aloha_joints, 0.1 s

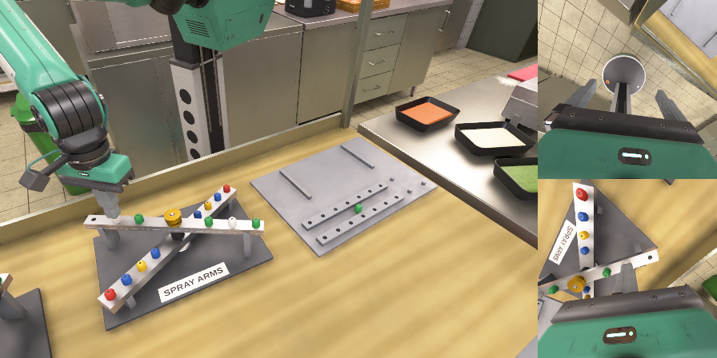R joints 41 106 -65 96 -80 66 -121, 351 -714 115, 1 -1 -100, -93 -38 0, 0. L joints 110 24 -81 122 -65 94 -79, 369 29 352, 1 -1 -100, 0 -100 1, 110. Torso joints 712. Base. Camera 823 -899 549, -42 64 -65, 83 56 1
[1.929, 0.416, -1.413, 2.135, -1.140, 1.639, -1.381, 1.00, 0.719, 1.846, -1.139, 1.674, -1.400, 1.149, -2.115, 0.00, 0.712, 0.000, 0.000, 0.000]

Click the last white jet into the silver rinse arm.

[1.932, 0.418, -1.409, 2.137, -1.135, 1.640, -1.380, 1.00, 0.722, 1.855, -1.115, 1.692, -1.396, 1.178, -2.104, 0.00, 0.711, 0.000, 0.000, 0.000]
